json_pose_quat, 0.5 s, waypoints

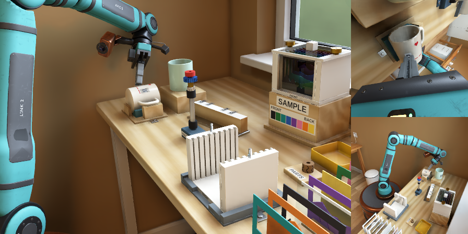R 609 99 862, -55 -40 -74, -29 -74 61, 3. Base. Camera -186 -886 1214, 65 67 -36, 70 -71 -7
{"arm": {"position": [0.609, 0.099, 0.862], "rotation": [0.277, 0.904, -0.229, -0.231], "gripper": 0.003}, "base": [0.000, 0.000, 0.000]}

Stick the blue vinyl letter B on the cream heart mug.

{"arm": {"position": [0.607, 0.097, 0.858], "rotation": [0.278, 0.904, -0.229, -0.231], "gripper": 0.007}}
